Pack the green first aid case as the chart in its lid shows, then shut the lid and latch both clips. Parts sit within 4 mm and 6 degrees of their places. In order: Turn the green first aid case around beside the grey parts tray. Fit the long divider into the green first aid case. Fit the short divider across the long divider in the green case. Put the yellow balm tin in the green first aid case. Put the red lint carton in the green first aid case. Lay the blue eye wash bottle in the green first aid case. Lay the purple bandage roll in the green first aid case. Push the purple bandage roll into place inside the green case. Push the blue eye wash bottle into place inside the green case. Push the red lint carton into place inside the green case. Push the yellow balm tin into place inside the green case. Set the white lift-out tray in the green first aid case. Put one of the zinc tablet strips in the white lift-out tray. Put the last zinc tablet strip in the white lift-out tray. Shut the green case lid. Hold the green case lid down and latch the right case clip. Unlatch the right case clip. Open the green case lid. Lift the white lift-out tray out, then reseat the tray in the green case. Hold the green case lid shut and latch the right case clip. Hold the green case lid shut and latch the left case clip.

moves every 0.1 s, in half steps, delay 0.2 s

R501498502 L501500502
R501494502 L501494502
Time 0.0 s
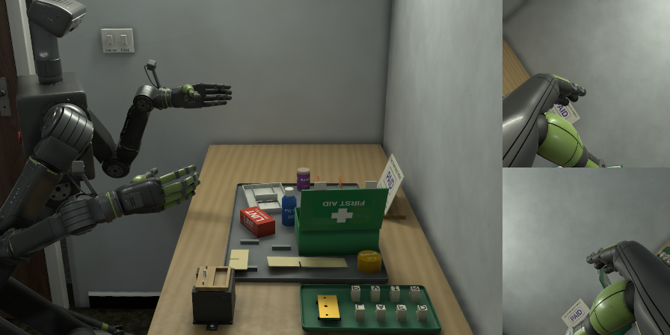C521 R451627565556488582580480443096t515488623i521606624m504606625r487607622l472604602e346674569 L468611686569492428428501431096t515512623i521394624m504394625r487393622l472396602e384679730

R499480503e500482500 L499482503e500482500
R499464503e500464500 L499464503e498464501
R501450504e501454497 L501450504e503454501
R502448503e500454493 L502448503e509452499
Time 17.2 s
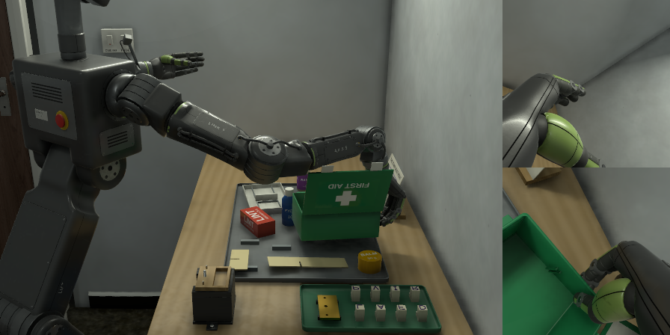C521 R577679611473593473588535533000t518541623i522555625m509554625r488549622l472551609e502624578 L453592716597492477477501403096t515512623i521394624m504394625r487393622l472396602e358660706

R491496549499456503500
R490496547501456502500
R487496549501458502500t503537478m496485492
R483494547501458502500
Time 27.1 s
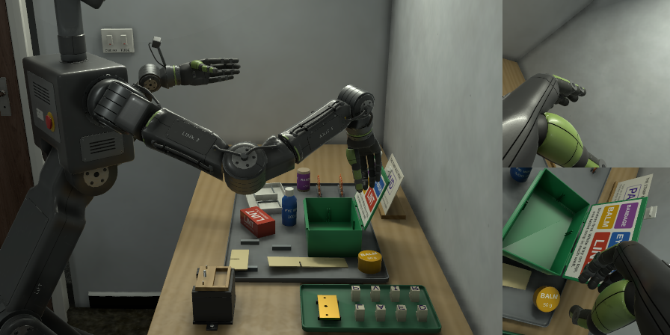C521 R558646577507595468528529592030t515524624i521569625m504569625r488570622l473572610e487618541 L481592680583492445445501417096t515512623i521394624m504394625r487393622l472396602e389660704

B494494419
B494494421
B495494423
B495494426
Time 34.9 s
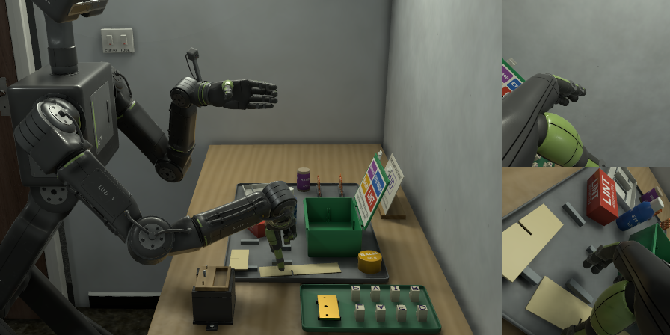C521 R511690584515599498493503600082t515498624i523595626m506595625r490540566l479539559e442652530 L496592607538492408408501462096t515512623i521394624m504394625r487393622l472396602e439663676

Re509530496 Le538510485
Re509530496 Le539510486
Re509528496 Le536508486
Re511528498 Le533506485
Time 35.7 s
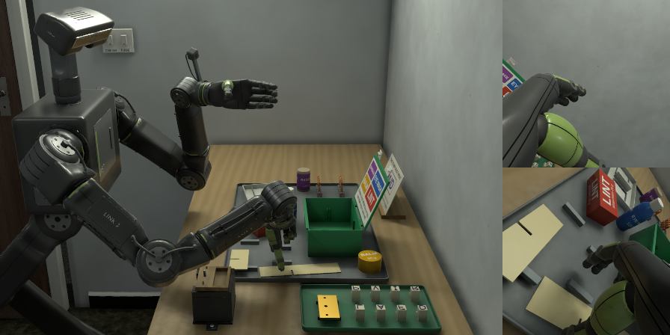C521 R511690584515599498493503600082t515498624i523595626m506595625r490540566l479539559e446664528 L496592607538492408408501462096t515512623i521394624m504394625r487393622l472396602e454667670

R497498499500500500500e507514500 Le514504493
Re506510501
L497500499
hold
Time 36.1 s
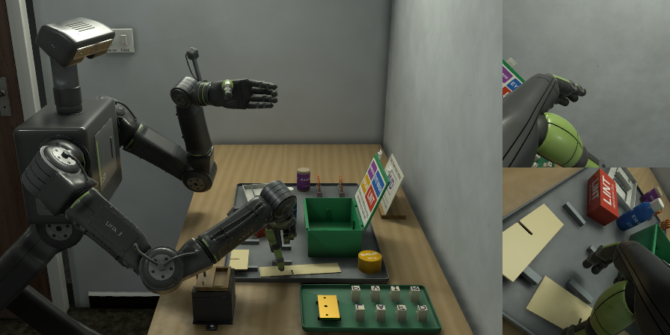C521 R511690584515599498493503600082t515498624i523595626m506595625r490540566l479539559e447667528 L496592607538492408408501462096t515512623i521394624m504394625r487393622l472396602e457668669

hold
R498500501
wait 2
R504496499t500507500i500494500m500493500
R513492498499500503500t500512500i500489500m500488500
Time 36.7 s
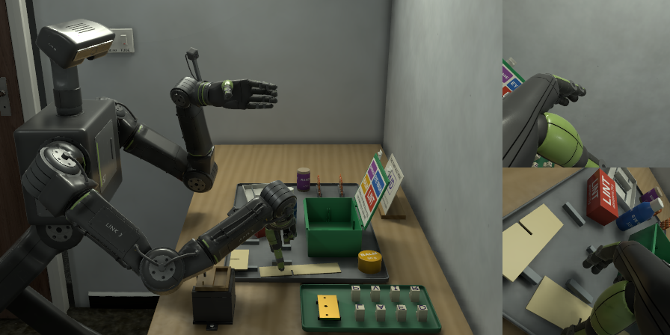C521 R511690584515599498493503600082t515498624i523595626m506595625r490540566l479539559e447667528 L495592607538492408408501462096t515512623i521394624m504394625r487393622l472396602e457668669

R524486496502500506500i500489500m500488500
R533480495501500509500t500511500i500489500m500494500
R539478494501502509500t500503500i500496500m500495500
R541478492501502509500t500503500i500496500m500496500
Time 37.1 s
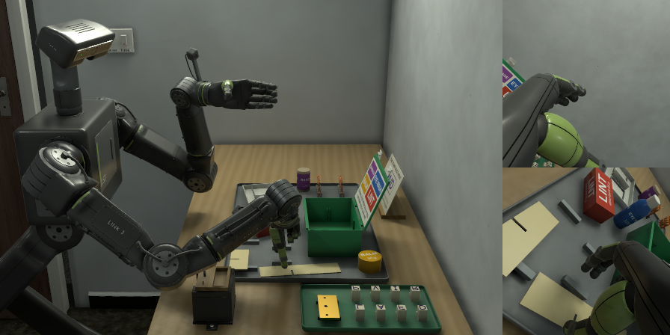C521 R515688583512599499493502600061t515509624i523585626m506584625r490540566l479539559e452662531 L495592607538492408408501462096t515512623i521394624m504394625r487393622l472396602e457668669

R538478492501500509500t500502500m500498500
R534478494500500507500t501518498i500490499m500492499r500500498l500500499
R527484497501500504500t500505500i500497500m500497500r500500499l500500501
R518488498501500504500t500499500i500501500m501500500l500500501
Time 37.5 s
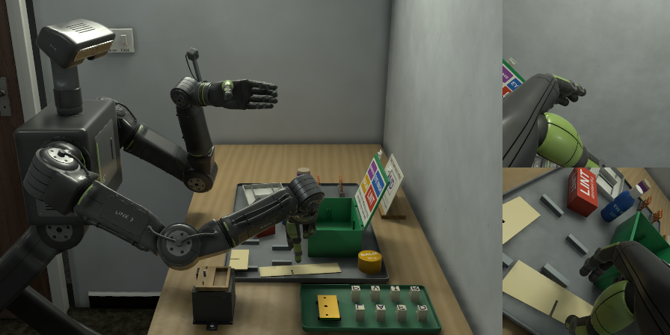C521 R524684581504600499493501600052t515513625i523580626m506580625r490540566l479539559e459652537 L496592607538492408408501462096t515512623i521394624m504394625r487393622l472396602e457668669

Rm500504500r500500501l500500501
Rm500503500
R497498499
Rt500499500
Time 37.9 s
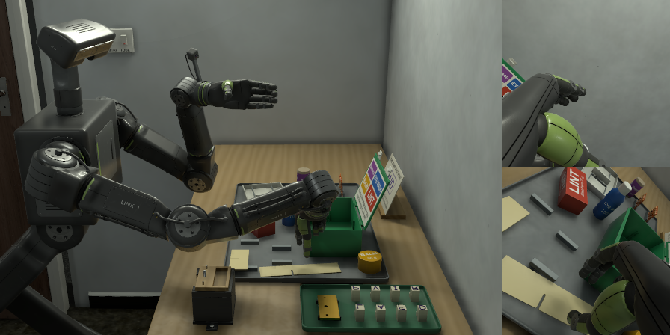C521 R527682581501600499493501600048t515516624i523578625m506579625r490540566l479539560e461648540 L495592607538492408408501462096t515512623i521394624m504394625r487393622l472396602e457668669

L498498501
hold
hold
R497498499
hold
R497498499
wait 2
R497506499
R497516499
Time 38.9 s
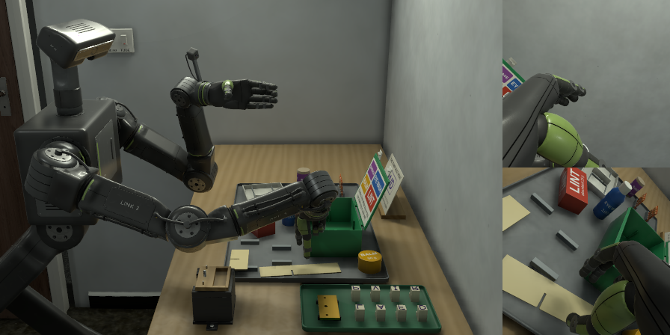C521 R527682581502600499493501600050t515514624i523579625m506579625r490540566l478539560e461649540 L496592607538492408408501462096t515512623i521394624m504394625r487393622l472396602e457668669

R497526499
R498534501
R497538502
R497534502
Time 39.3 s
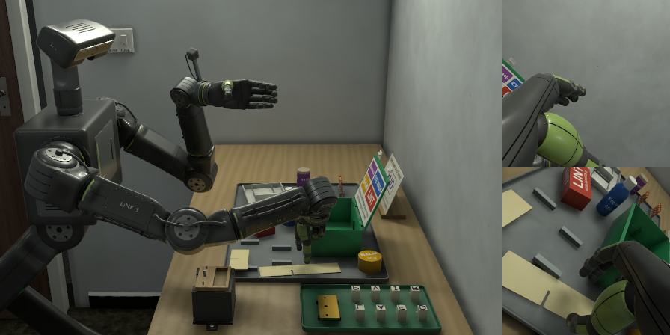C521 R527688580502600499493501600050t515514624i523579625m506579625r490540566l478539560e460651540 L495592607538492408408501462096t515512623i521394624m504394625r487393622l472396602e457668669

R496528501498500501500
R497520499
R498510501
hold
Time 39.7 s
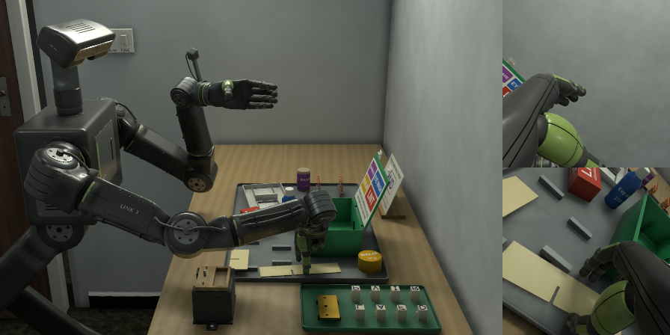C521 R527694581501600499493501600050t515514624i523579625m506579625r490540566l478539560e459653541 L496592607538492408408501462096t515512623i521394624m504394625r487393622l472396602e457668669

Ri500501500
hold
hold
hold
Ri500502500
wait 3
Ri501501500m500500501
hold
hold
Rt500505500i500495500m500495500
Rm500495500
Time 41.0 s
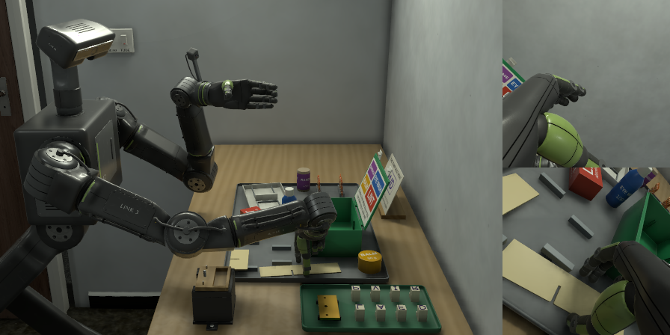C521 R527695581501600499493501600050t515514624i524580625m506579625r490540566l478539560e460653541 L495592607538492408408501462096t515512623i521394624m504394625r487393622l472396602e457668669

Rt500505500i499495500m500495500
Rt500504500i499495500m500495500
Rt500504500i500495500m500495500
Rt500504500i500495500m500495500
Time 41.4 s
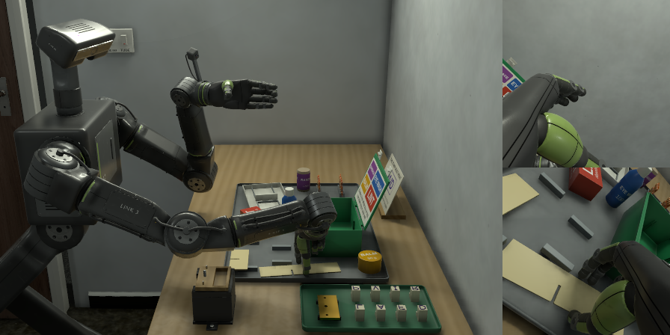C521 R527695581501600499493501600041t515519625i524574625m506574625r490540566l478539560e460653541 L495592607538492408408501462096t515512623i521394624m504394625r487393622l472396602e457668669

Rt500499500i500495500m500500499
Rt500503500i500499500m500499500
Rt500508499i500498500m500497499r500500498l500500498
Rt500510498i500497499m500495499r500500497l501500497
hold
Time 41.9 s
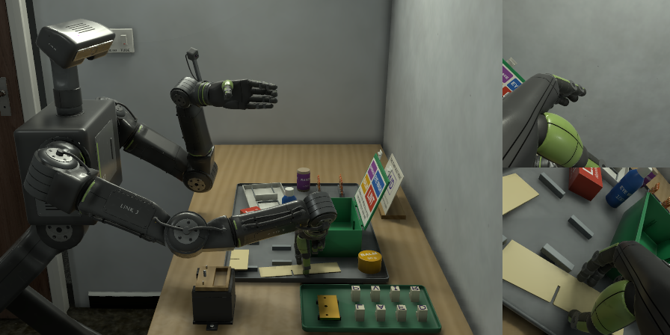C521 R527695581501600499493501600037t515520625i524571626m506572625r490540566l478539560e460653541 L495592607538492408408501462096t515512623i521394624m504394625r487393622l472396602e457668669

Rt501507499i499496499m500495499r500500497l501501497
Rt501508499i499497500r500500497
Rt501509499i499497500m500495499l500500498
Rt501510498i500497500m500494499r500500497l500500498
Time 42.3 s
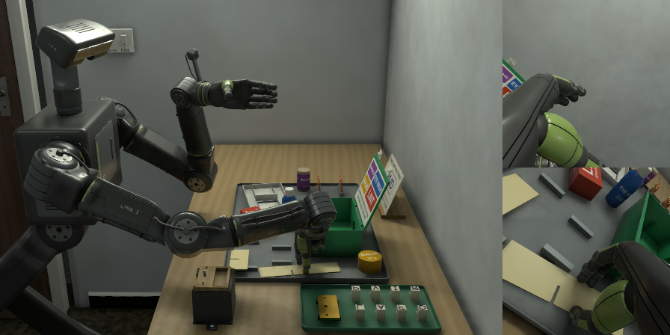C521 R527694581501600499493501600030t515524624i523568625m506571625r490540562l479540556e460653541 L495592607538492408408501462096t515512623i521394624m504394625r487393622l472396602e457668669

R497498499i500497499l500500498
R497492499
R497480499r500501498l500501498
R498468501
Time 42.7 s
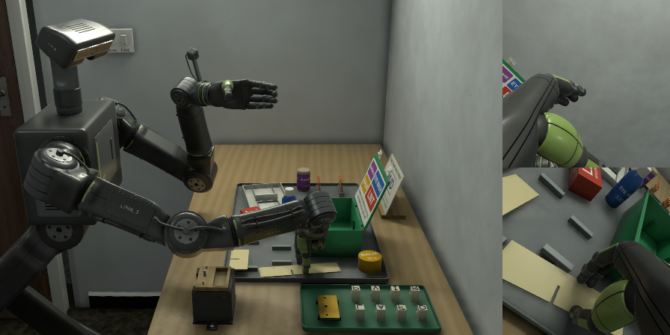C521 R527694581501600498493502600030t515524624i524568625m507571626r490540559l479540554e460653541 L496592607538492408408501462096t515512623i521394624m504394625r487393622l472396602e457668669

R497466502
R497472502r499501498l500501499
R498480501
hold
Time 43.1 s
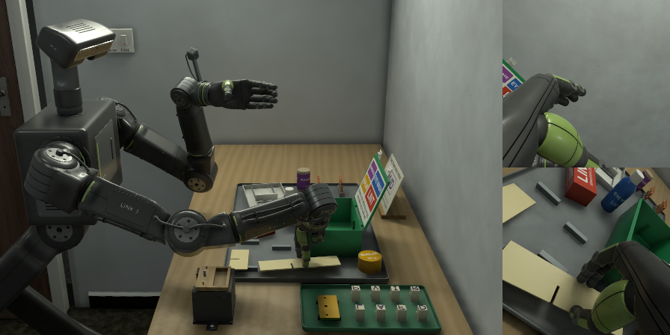C521 R527689581501600498493502600030t515524624i524568625m507571626r490541557l478541552e460651540 L495592607538492408408501462096t515512623i521394624m504394625r487393622l472396602e457668669

Rr500502499
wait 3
Li501500500r500508501l500501501
R497498499 Li502500500m501500500r500538496l502520507
Lm502500500r502563471l505552499
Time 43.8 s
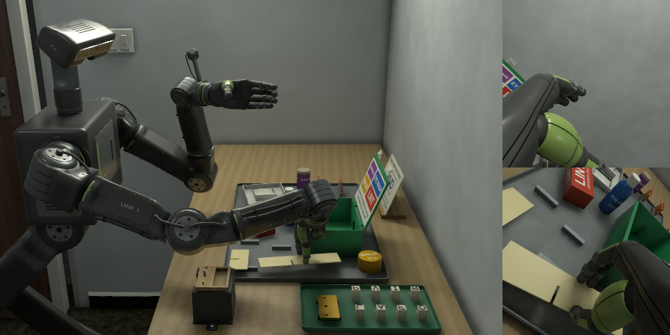C521 R527687581501600498493502600030t515524624i524568625m507571626r490543556l478542551e460651540 L495592607538492408408501462096t515512623i521394624m504394625r487393622l472396602e457668669

Li502500500r502555450l507563472
Lr502529451l505544452
Lr501506471l502515459
Ll500500480
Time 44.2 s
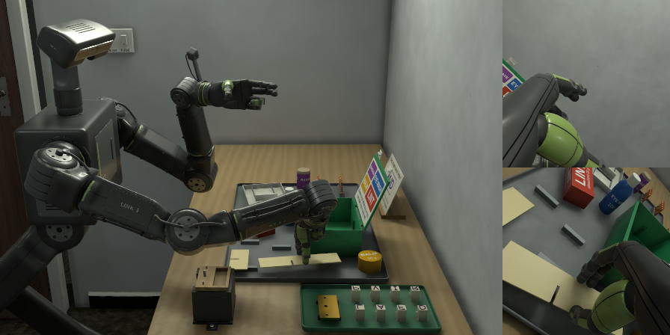C521 R527688581501600499493502600030t515524624i524568625m507571626r490543556l478542551e460651540 L496592607538492408408501462096t515512623i523395624m506394625r489459585l478456591e457668669

Lr501499497
R498494501 Lr500500498l501500498
R498488501
R497480502
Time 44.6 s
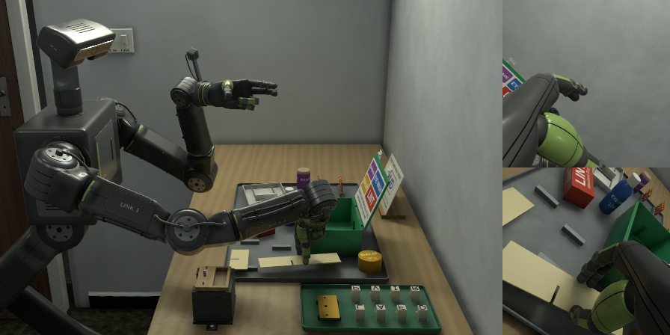C521 R527688581501600498493502600030t515524624i524568625m507571626r490543556l478542551e460651540 L496592607538492408408501462096t515512623i524395624m506394625r490460567l478461561e457668669

R496472501
R489466502501504502500
R478460507503512505500
R459456515505522511500
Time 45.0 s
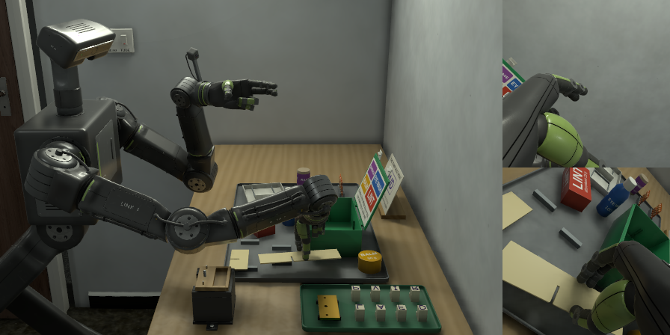C521 R527683581501600499494501600030t515524624i524568625m507571626r490543556l478542551e460650539 L496592607538492408408501462096t515512623i524395624m506394625r490460566l479461560e457668669

R441452520507534517500
R434454524509540521500
R438458526513544523500
R453466526514546524500
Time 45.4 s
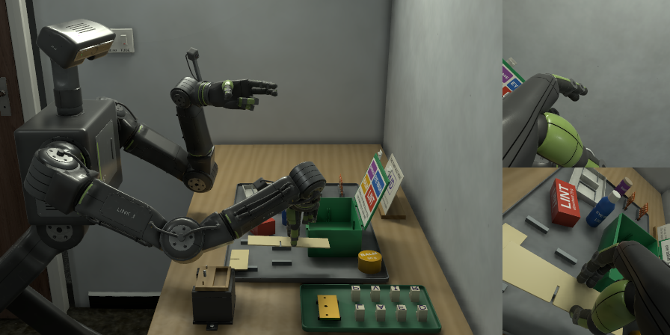C521 R517674584492600504514497599030t515524624i524568625m507571626r490543556l478542551e456657533 L495592607538492408408501462096t515512623i524395624m506394625r490460566l479461560e457668669

R473476528512548526500
R489484527511548524500
R498490526511546524500
R501490523513546523500
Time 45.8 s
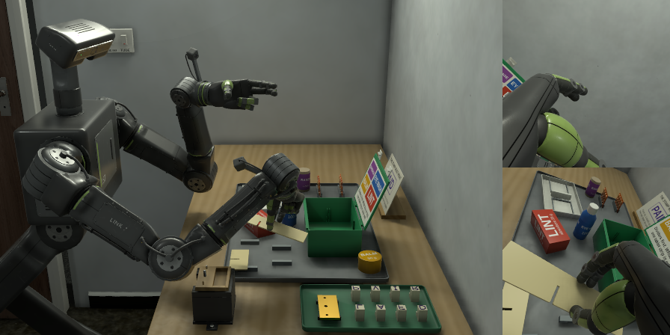C521 R508668590479596518547494588030t515524624i524568625m507571626r490543556l478542551e451664532 L495592607538492408408501462096t515512623i524395624m506394625r490460566l479461560e457668669

R502492525513546523500
R502492525513546523500
R501492523511546524500
R501492523511546524500
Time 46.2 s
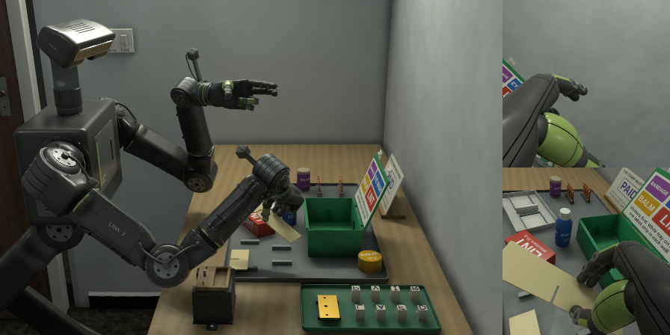C521 R508666596472589535575498566030t515524624i524568625m507571626r490543556l478542551e449668534 L496592607538492408408501462096t515512623i524395624m506394625r490460566l479461560e457668669

R499492524513546523500
R499492524512546521500
R500494522510544522500
R500494519509536518500e501502497
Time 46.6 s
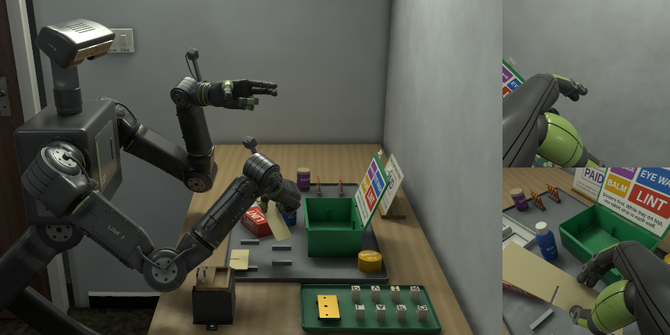C521 R509664602472580553593508537030t515524624i524568625m507571626r490543556l478542551e447672537 L496592607538492408408501462096t515512623i524395624m506394625r490460566l479461560e457668669

R498494516506526513500e501496487
R497496507503516508500
R498496501502506503500
R498498501
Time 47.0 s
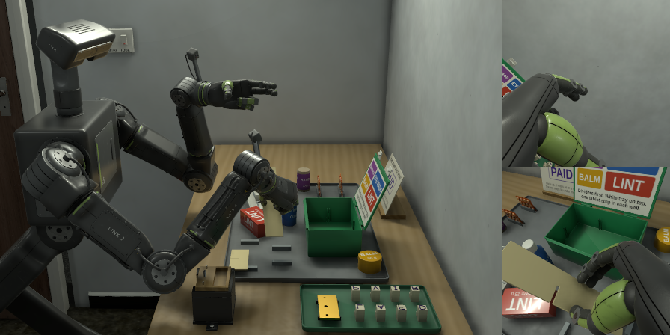C521 R509663606477574563597518514030t515524624i524568625m507571626r490543556l478542551e447672536 L496592607538492408408501462096t515512623i524395624m506394625r490460566l479461560e458668669

hold
hold
L497504502508498497500t500489501i500515501m500512500e504492528
L497514502516496492500e505486554
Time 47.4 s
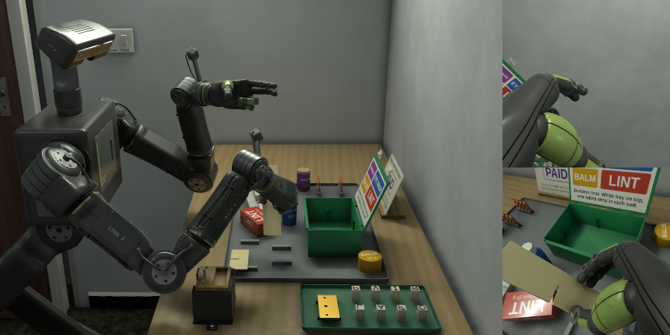C521 R509663606477573564597518513030t515524624i524568625m507571626r490543556l478542551e447672537 L496592607538492408408501462096t515512623i524395624m506394625r490460566l479461560e457668669

L496524505529492486500t500487501i500513500m500512500e501490549
L497534507540490481500t500488500i500510500m500512500e495496539
L496538505546490479500t500487500i500512500m500512500
L495542503549488480500t500488500i500512500m500512500
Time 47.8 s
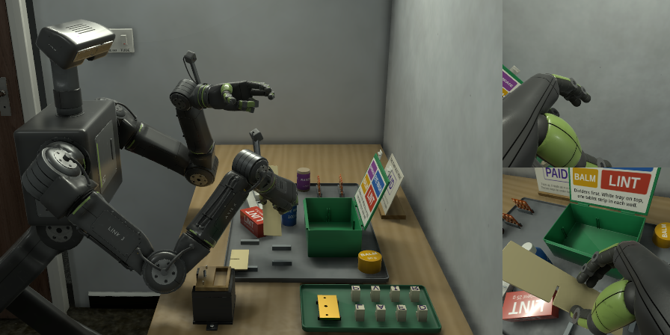C521 R509663606477573564597518513030t515524624i524568625m507571626r490543556l478542551e447672537 L495597608542504409410514459076t515500624i524410625m506407625r490460566l479461560e458666678

L495544503551488479500t500488500i500511500m500512500
L495544503549488477500t500489500i500512500m500512500
L494544502549488477500t500490500i500505500m500512500
L496546501549488477500t500491500i500506500m500505500e497484535
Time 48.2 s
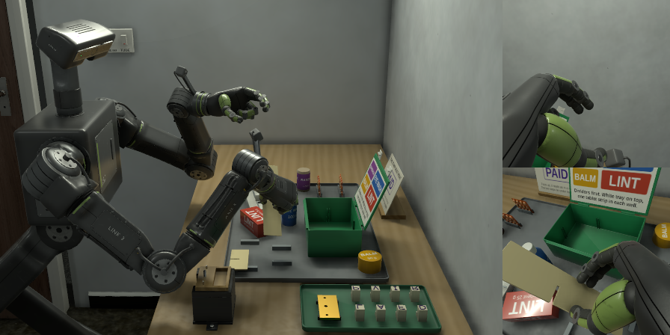C521 R509663606477573564597518513030t515524624i524568625m507571626r490543556l478542551e447672537 L495607609552528419418543462047t515485624i524425626m506422625r490460566l479461560e456664687

L496546501549488477500t500497500m500505500e498482533
L496546501551488479500t500497500
L496546501551488479500t500496499i500503499m500504499
L496548501551488476500t501485496i499508498m500508497r500499498l500499498
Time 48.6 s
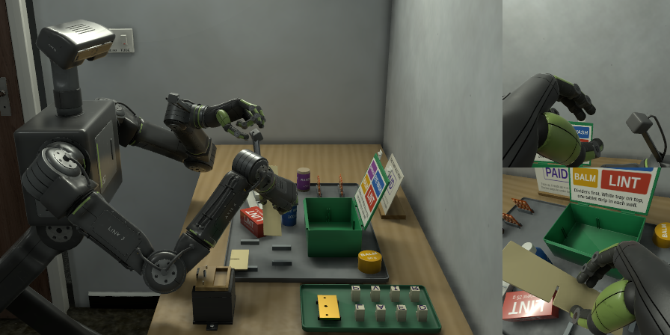C521 R509663606477573564597518513030t515524624i524568625m507571626r490543556l478542551e447672537 L495618610565545439431568476030t515476624i524432626m506431625r490460566l479461560e456661694

L496548501549488477500t500496499i500502499m500502499r500499500l500500499
L494548499551488479500t500502501i500498501m501498501r500500501l500500501e501490509
L496550501551486479500r500500501l500500501e503490505
L496550501549488477500e499496503
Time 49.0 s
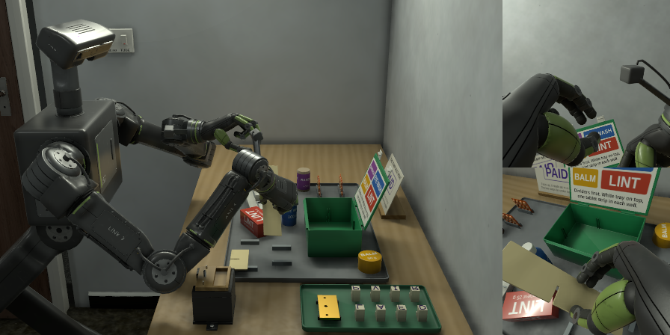C521 R509663606477573564597518513030t515524624i524568625m507571626r490543556l478542551e447672537 L495630611578552465444583499016t515467622i523437624m506436624r490459565l479461559e455660696

L497552499549488477500m500499500e500502500
L497550499549488477500e501502497
L496552501551488479500e499502496
L496552501549488480500e499502496
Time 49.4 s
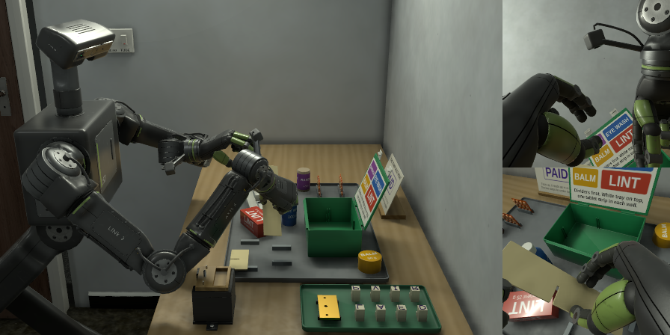C521 R509663606477573564597518513030t515524624i524568625m507571626r490543556l478542551e447672537 L495641612589546492458587527025t515473624i524433626m507433625r490460566l478461559e455660696

L497550499546488479500e500504493
L497546499543490481500e500506493
L498534501533492485500e499504496
L498522501522494490500e501502497
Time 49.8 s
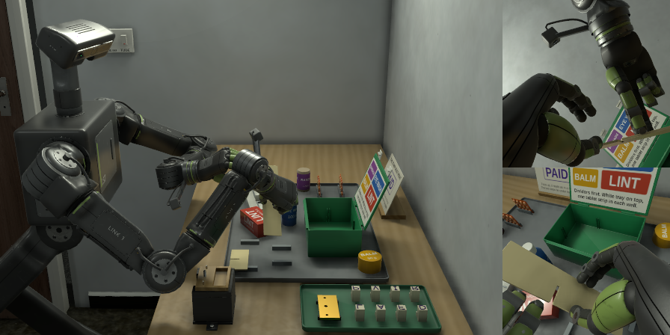C521 R509663606477573564597518513030t515524624i524568625m507571626r490543556l478542551e447672537 L495651613594530514467578554026t515473624i524433626m507432625r490460566l478461559e455661695

L498510501511498495500
hold
hold
hold
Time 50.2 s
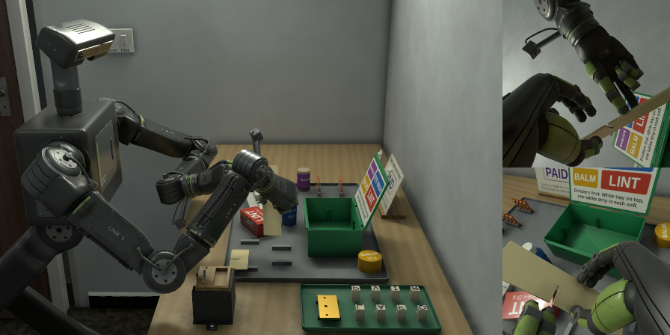C521 R509663606477573564597518513030t515524624i524568625m507571626r490543556l478542551e447672537 L495656614595521521470571563026t515473624i524433626m507432625r490460566l478461559e455661695

hold
hold
L496496501
hold
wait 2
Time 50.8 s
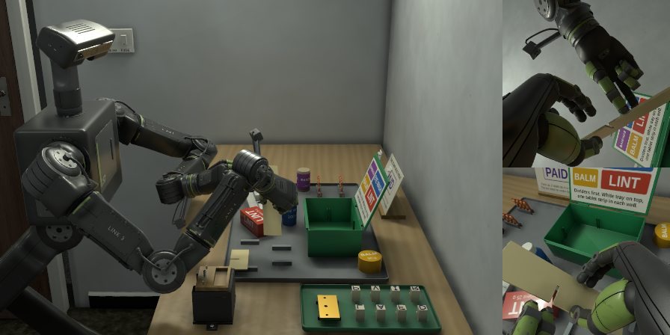C521 R509663606477573564597518513030t515524624i524568625m507571626r490543556l478542551e447672537 L495655614595522521470571563026t515473624i524433626m507432625r490460566l478461559e455661695

L505502504499506491500
L513508506498512482500t500495500i500505500m500505500
L523510509497512481500
L530508509496512483500m500505500
L529504507t500495499i500503499m500502499
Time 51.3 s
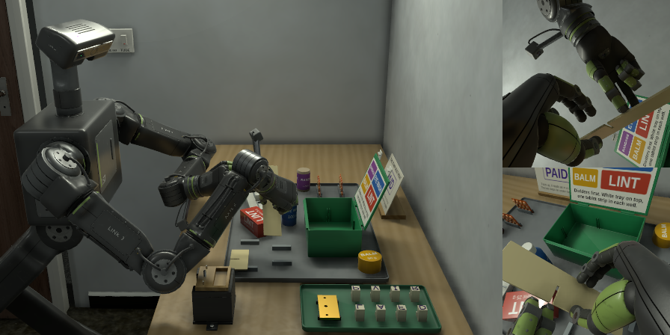C521 R509663606477573564597518513030t515524624i524568625m507571626r490543556l478542551e447672537 L497656614598514516479574564022t515471625i524435626m507435625r490460566l478461559e453660699

L521500503t501487496i499507498m499505498r500500498l501500498
L510498501t499500500i500501500m500501500r500501500l501500500
Lt500503501i500499501r500500501
Lm500498501r500500501
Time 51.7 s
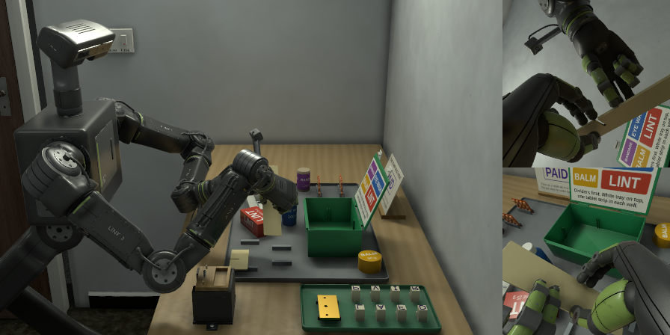C521 R509663606477573564597518513030t515524624i524568625m507571626r490543556l478542551e447672537 L503657616599509511486576564007t516462623i523441625m506440624r490460565l479461559e453658702

Li500498500
Lt500495500i500506499m500504500
Li500506500
Li500505500
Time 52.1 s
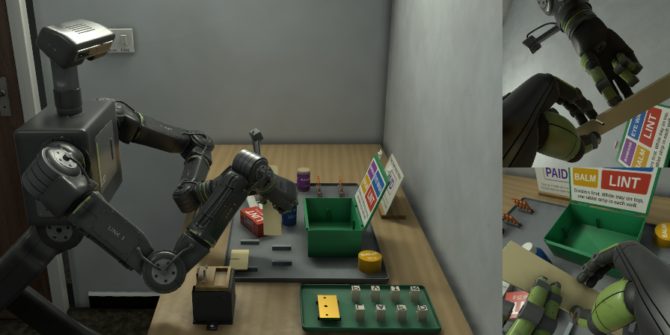C521 R509663606477573564597518513030t515524624i524568625m507571626r490543556l478542551e447672537 L503657616599509512486576564013t515467624i524439625m506439625r490460566l479461559e453658702

Lt500495500i500505500m500504500
Li500506500m500504500
Lt500496500m500504500
L499498498t500501500i500500499m500505500
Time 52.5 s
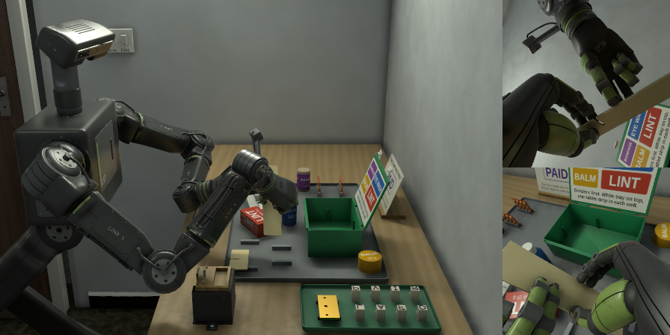C521 R509663606477573564597518513030t515525624i524568625m507571626r490543556l478542551e447672537 L503657616599509512486576564001t515461625i524446626m506445625r490460566l479461559e453658702

Lt500494498i499504498m500501499
Lt501488496i498506498m500502498r500500498l500500498
Lt502482494i498508497m499503497r500500497
Li498509497m499505497l501500497
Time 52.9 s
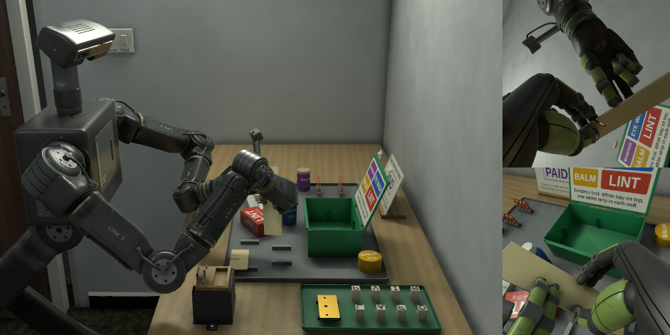C521 R509663606477573564597518513028t515525624i523565624m507571626r490543556l478542551e447672537 L503657616599509512486576564000t515461625i524447626m506446625r490460566l479461559e453659702

Lm499506497r500500497
Lr500500497l501499498
Ll500500498
Lr500500497l500500498
hold
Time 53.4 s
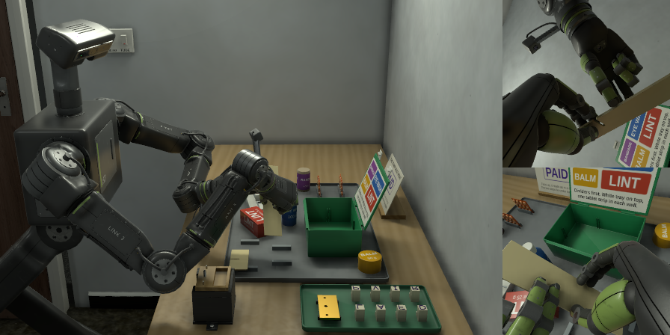C521 R509663606477573564597518513028t515525624i523565624m507572626r490543556l478542551e447672537 L503657615599509512486576564000t515460624i524447626m506446625r490460561l479460555e453659702

Rt501503499i500504501m499497498r500499502l501499501 Lr500499497l500499498
Rt500493500i500512501m500506499r500499503l500500503
Rt500486500i500517501m500511499r500498508l501498507
Rt500485500i500514500m500512500r500499505 Lr500499498l500499498
Rt500490500
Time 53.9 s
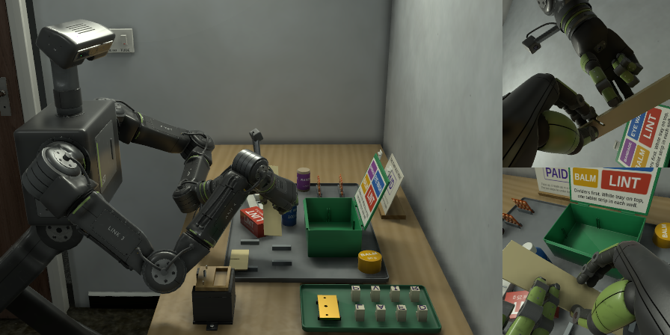C521 R509663606477573564597518513035t515523624i523572625m506573625r490542558l478541553e447672537 L503657615599509512486576564000t515460624i524448626m506446625r490459558l479459553e453659702

Rr500500502l500500502
Rr500500502 Lr499499499
Rl500500501
Rr500500502
